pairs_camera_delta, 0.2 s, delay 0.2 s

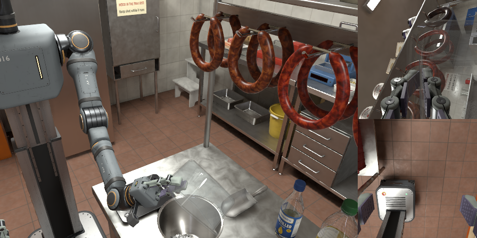R -438 303 616, -2 86 51, -83 27 -48, 106. L -2 165 733, 76 -34 -56, 60 70 39, 12. Camera 823, 2 -86 -51

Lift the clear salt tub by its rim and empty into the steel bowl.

R: position x=+0 y=+0 z=+0 rotation rx=-0.1 ry=+0.0 rz=+0.0 grip=+1 | L: position x=-17 y=+6 z=-1 rotation rx=+2.8 ry=+5.2 rz=-3.7 grip=-12
